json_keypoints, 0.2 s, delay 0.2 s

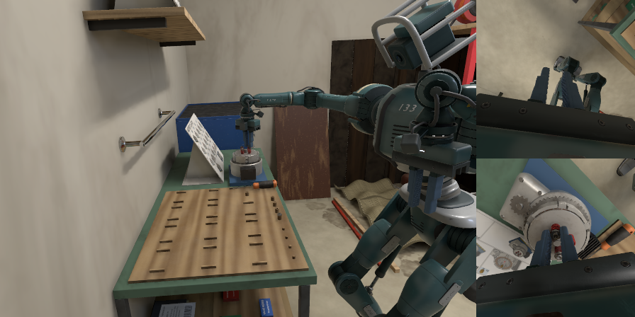R 453 -564 152, -1 1 -100, -70 71 1, 16. L 297 361 267, -1 0 -100, 30 -95 -1, 21. Base. Camera 703 823 536, -13 -94 -30, -99 16 -5
{"right": {"points": [453.3, -565.5, 272.1, 465.1, -577.1, 151.9, 439.9, -551.8, 152.3]}, "left": {"points": [298.1, 361.1, 386.5, 303.5, 341.9, 266.4, 291.1, 381.0, 266.6]}, "base": [0.0, 0.0, 0.000]}

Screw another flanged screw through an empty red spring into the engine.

{"right": {"points": [453.8, -565.7, 272.5, 450.4, -579.2, 152.4, 456.4, -550.0, 152.6]}, "left": {"points": [298.5, 361.1, 386.4, 303.7, 341.9, 266.3, 291.4, 381.0, 266.5]}, "base": [0.1, -0.1, 0.000]}
